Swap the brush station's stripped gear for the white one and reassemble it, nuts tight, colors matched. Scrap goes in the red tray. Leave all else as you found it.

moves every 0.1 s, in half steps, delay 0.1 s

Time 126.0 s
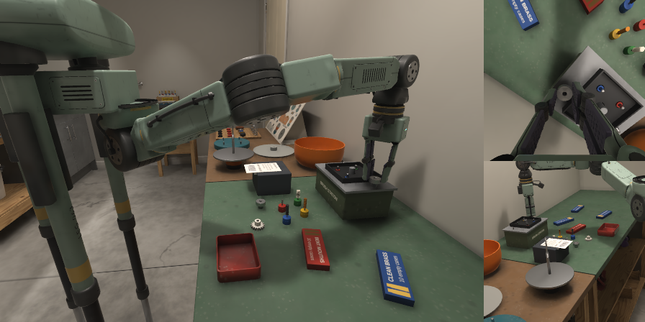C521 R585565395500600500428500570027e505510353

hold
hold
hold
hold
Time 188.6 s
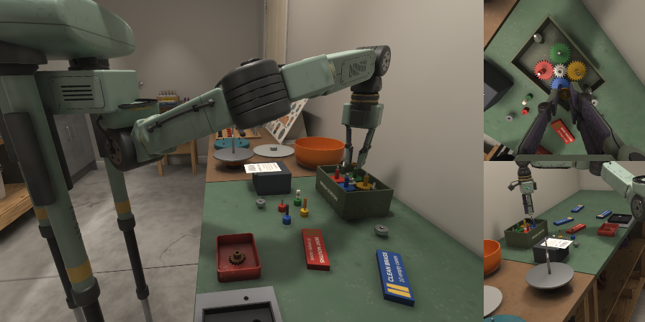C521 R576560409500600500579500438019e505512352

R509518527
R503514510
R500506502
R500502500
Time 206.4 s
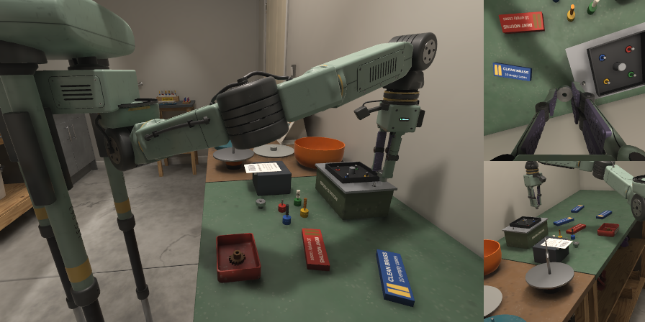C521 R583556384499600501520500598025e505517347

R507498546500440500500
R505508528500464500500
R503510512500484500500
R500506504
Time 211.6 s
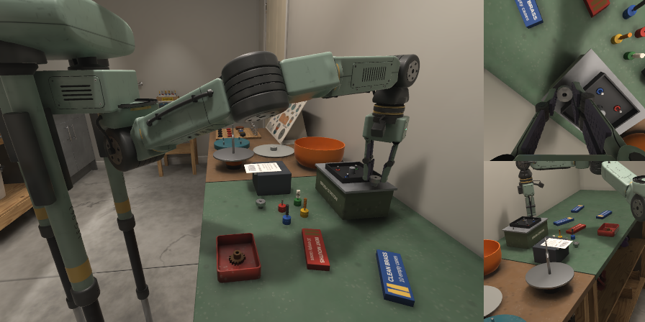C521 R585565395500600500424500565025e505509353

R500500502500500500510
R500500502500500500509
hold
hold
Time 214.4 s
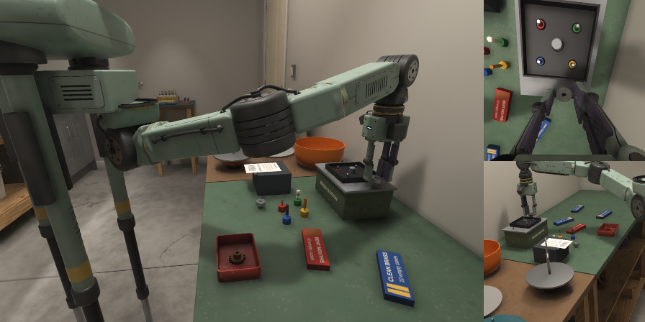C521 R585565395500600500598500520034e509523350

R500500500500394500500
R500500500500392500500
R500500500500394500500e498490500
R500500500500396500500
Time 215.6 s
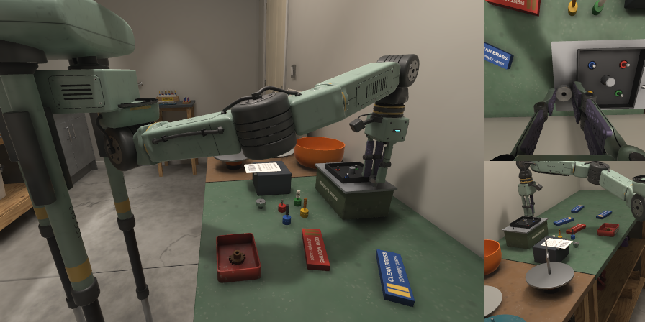C521 R585565395500600500492500600027e509523350

hold
hold
hold
R500500502500500500490
R500500502500524500500
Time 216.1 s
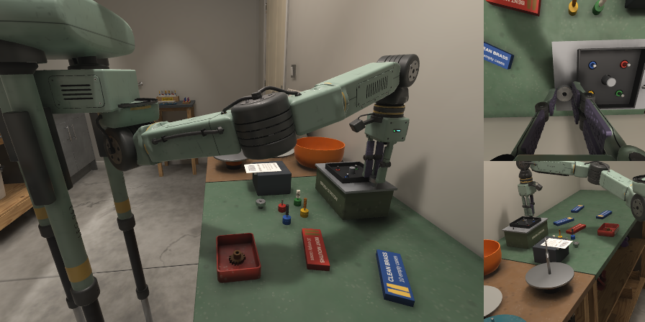C521 R585565395500600500492500600026e509523350

R500500502500566500500
R500500502500596500500
R500500502500608500500
R500500502500608500500
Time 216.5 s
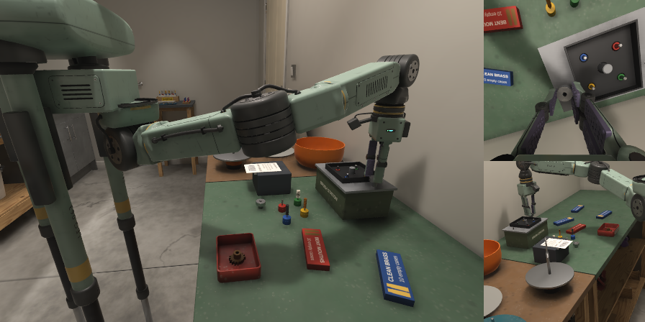C521 R585565395500600500523500597026e509522351

R500500502500610498500
R500500502500610498500
R500500502500608500500
R502500502502610500500
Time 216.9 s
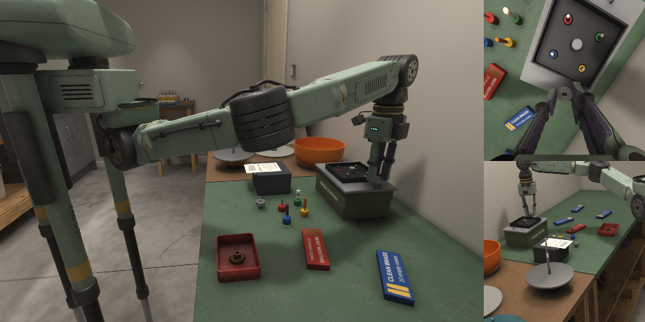C521 R585565395500600499590500544025e508520351

R502500502502610500500
R502500502500610498500
R502500502500610498500
R502500502500608498500
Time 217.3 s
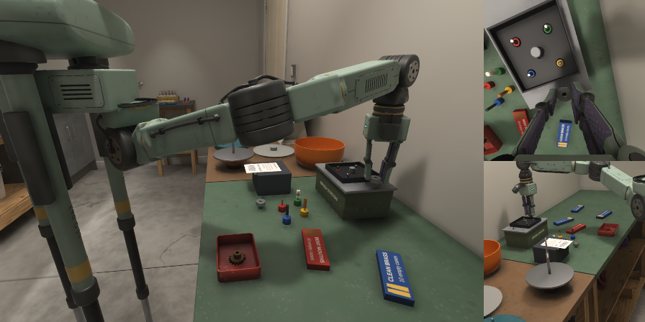C521 R585565395500600500594500466025e507518351

R502500502500608498500
R502500502500608500500
R502500502500608500500
R500500500500606498500
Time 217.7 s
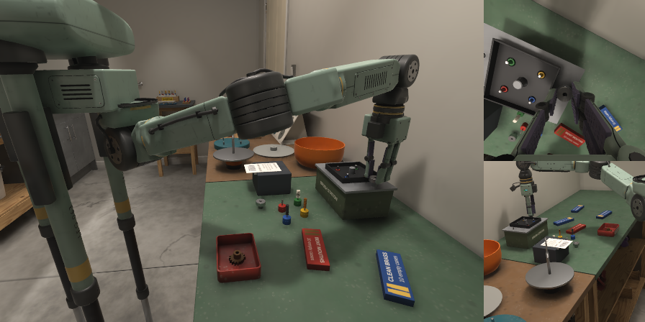C521 R585565395500600500550500414025e507516351

R500500500500610498500
R500500500500610500500
R500500502500606500500
R500498502500608500500
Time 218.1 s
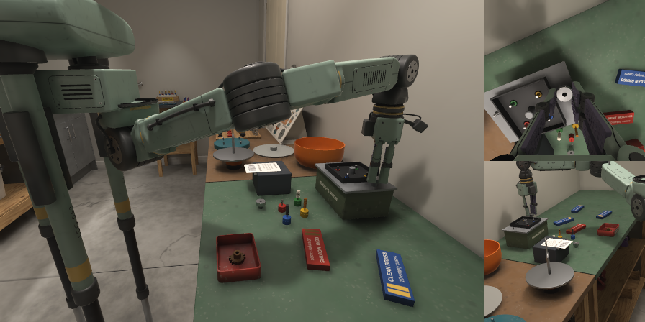C521 R585565395500600500465500406025e506512352

R500498502500608500500e500498504
R500498502500608502500
R500498500500606502500
R500498502500610500500e502504500
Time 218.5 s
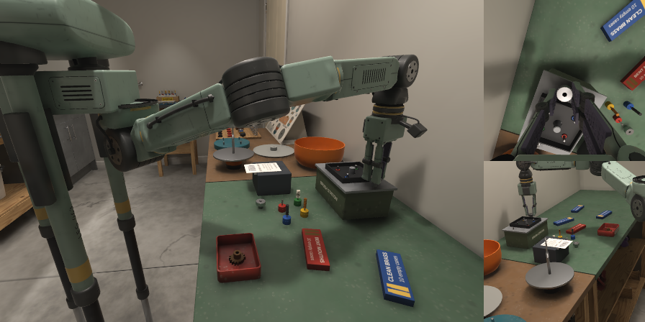C521 R585565395500600500409500459025e505511352

R500498502500608500500
R500498502500606500500
R500498502500606500500
R500498502500582500500
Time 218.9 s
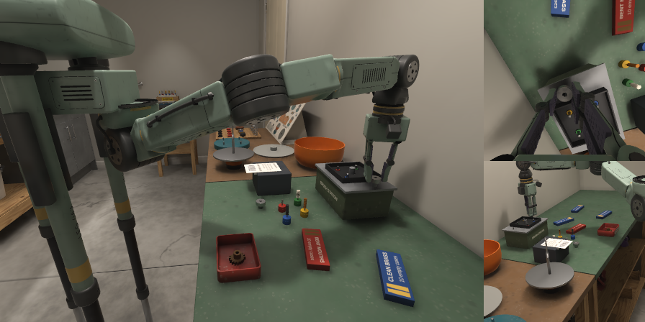C521 R585565395500600500407500538025e505510353

R500498502500544500500
hold
hold
R500498502502498500510
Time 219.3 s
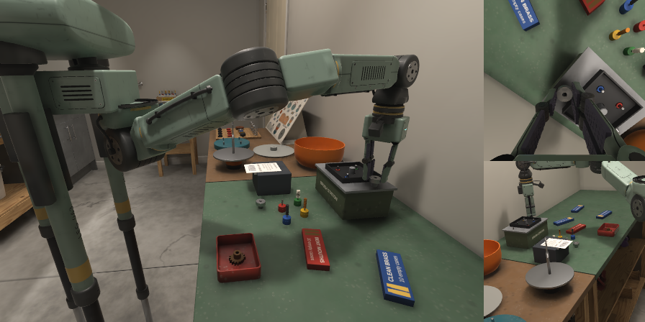C521 R585565395500600499428500570025e505508354

R500498502502498500509
hold
hold
R500500498500492500500
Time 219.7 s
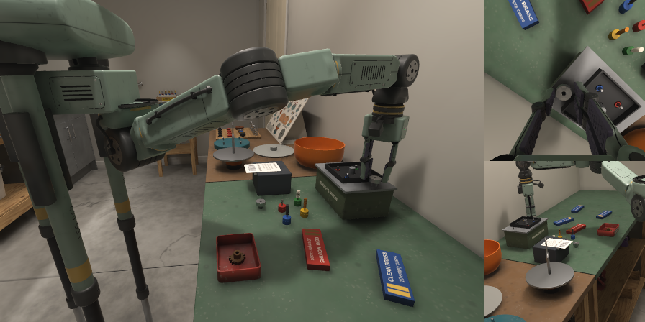C521 R585565396500600500428500569034e505508354

R500500500500456500500
R500500500500418500500
R500500500500398500500
R500502498500392500500
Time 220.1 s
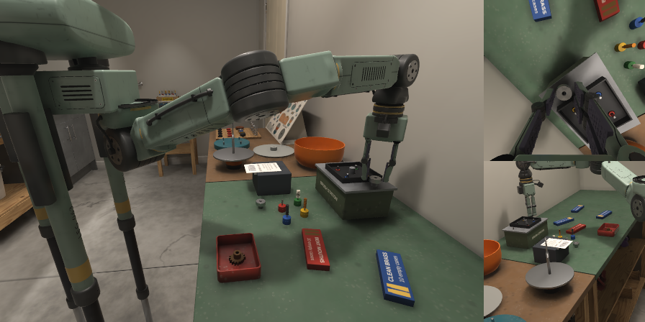C521 R585565396500600500410500544034e505509353

R500500500500392500500
R500500500500392500500
R500500500500394500500
R500500500500392498500
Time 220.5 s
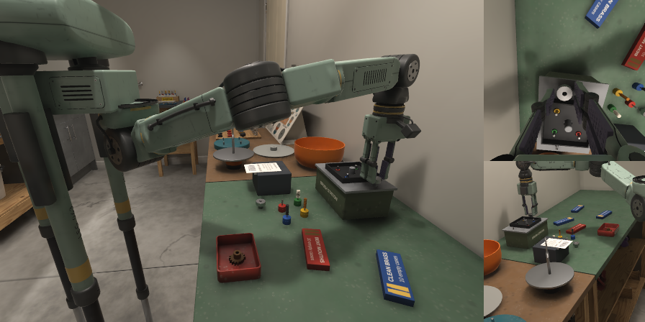C521 R585565395500600500405500468034e506513352

R500500500500394500500
R500502500500392500500
R500500502500392500500
R500500500500392500500
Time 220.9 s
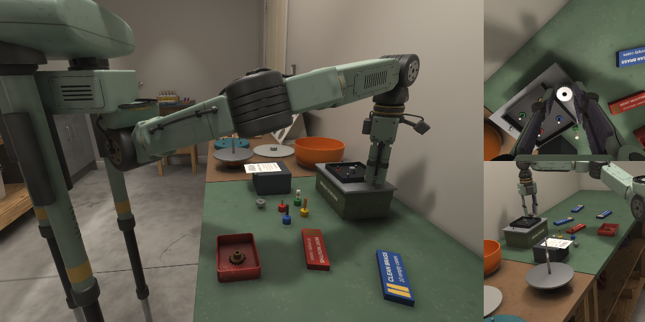C521 R585565395500600500456500410034e507516351

R500500500500392500500
R500502500500396500500
R500500500500394500500
R500500500500392500500
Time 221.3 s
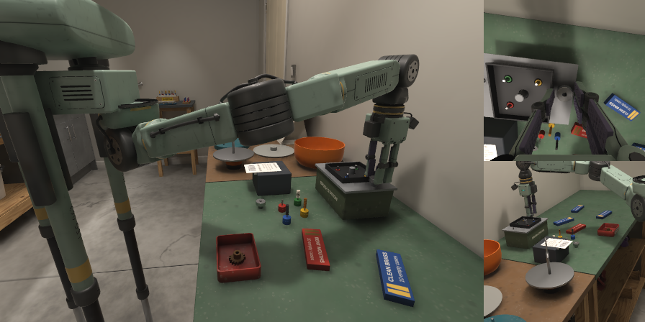C521 R585565395500600500522500403034e507519351

R500500500500394500500
R500500500500394500500
R500500500500394500500
R500500500500394500500
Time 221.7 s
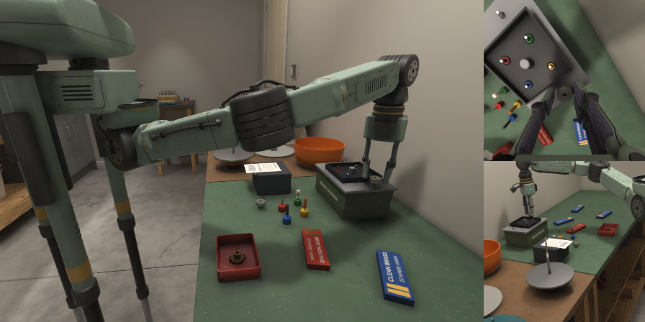C521 R585565395500600500590500456034e508521351

R500500500500394500500
R500500500500392500500
R500500500500394500500
R500500500500394500500
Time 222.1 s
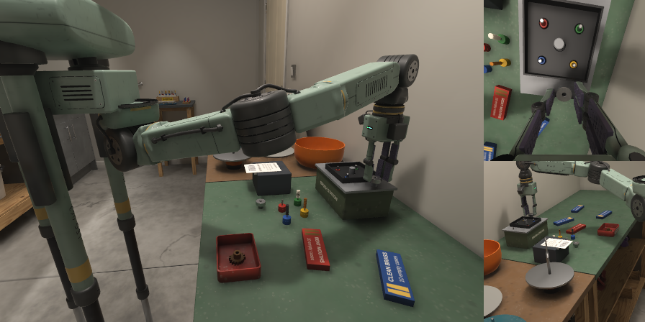C521 R585565395500600500594500533034e509523351

R500500500500392500500
R500500500500394500500
R500500500500396500500e500498500
R500500500500402500500e498488500
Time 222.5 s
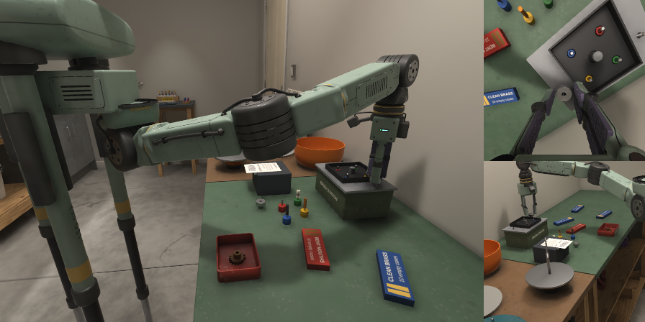C521 R585565395500600500552500585034e509524351

R500500500500438500500
R500500500500476500500
hold
R500500500500500500484
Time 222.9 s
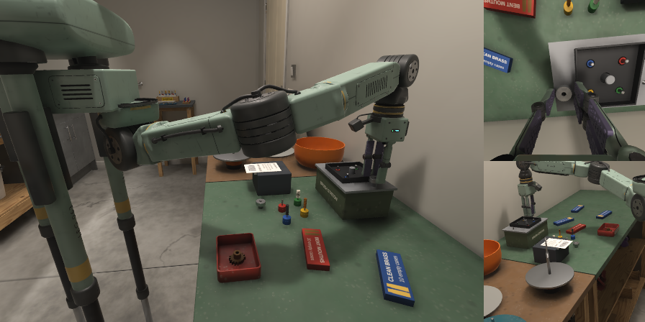C521 R585565395500600500498500600034e509523351

hold
hold
hold
hold
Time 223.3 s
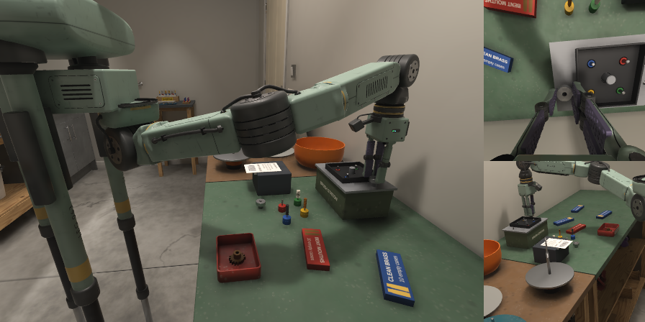C521 R585565395500600500498500600026e509523350

hold
R500500502500508500500
R500500502500544500490
R500500502500582500500
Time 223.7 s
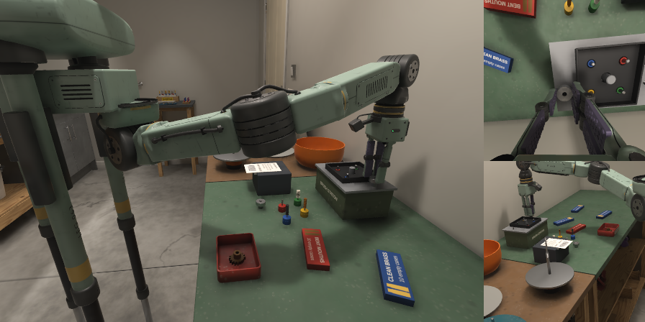C521 R585565395500600500498500600026e509523350

R500500502500602500500
R500500502500610500500
R500500502500610500500
R500500502500608500500
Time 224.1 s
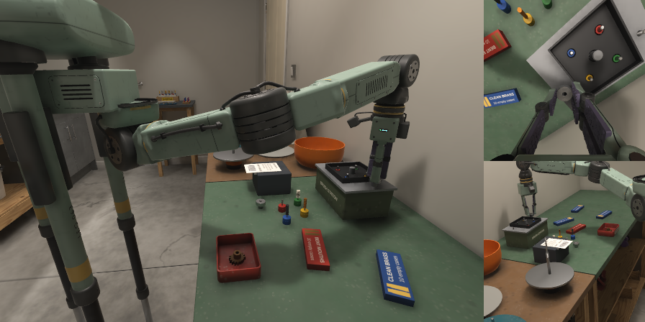C521 R585565395500600500562500578025e508521351

R500500502500608500500
R500500502500610500500
R502500502500608500500
R502500502500608500500
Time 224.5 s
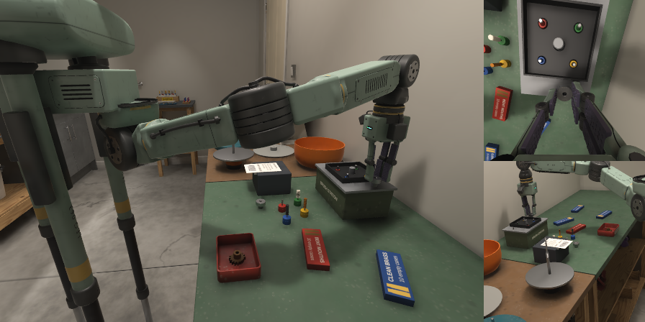C521 R585565395500600500599500512025e508519351

R502500502500608498500
R502500502500610498500
R502500502500608500500
R502500502500608500500
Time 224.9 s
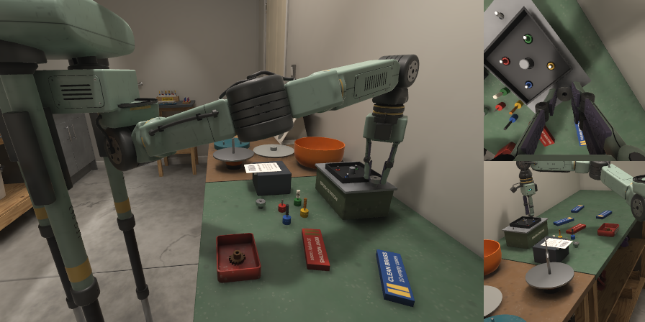C521 R585565395500600500578500438025e507517351

R502500502500608500500
R502500502500608500500
R500500502500610500500
R500500500500608500500
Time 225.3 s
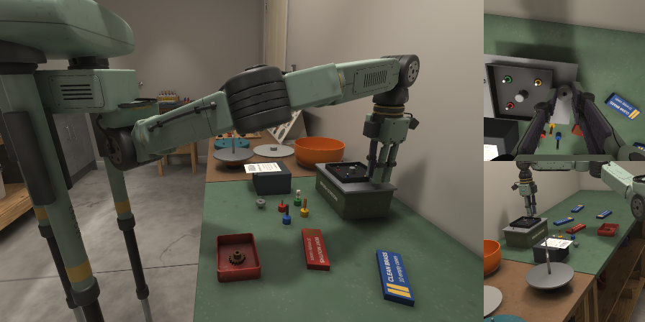C521 R585565395500600500512500401025e506514352

R500498500498606500500
R500498500498606500500e498494504
R500498502500608500500
R500498502500608500500
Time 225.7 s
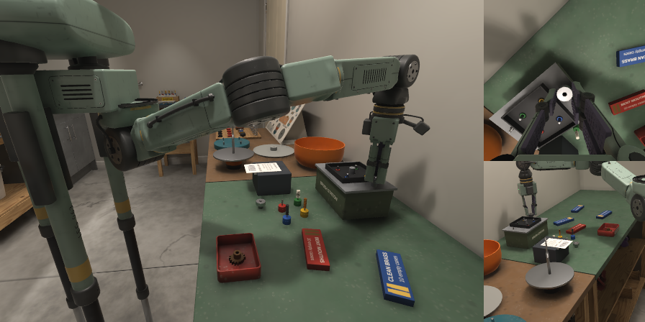C521 R585565395500600500446500416025e505511352

R500498502500606500500e502500502
R500498502500608500500e504510498
R500498502500606500500
R500498502500604500500
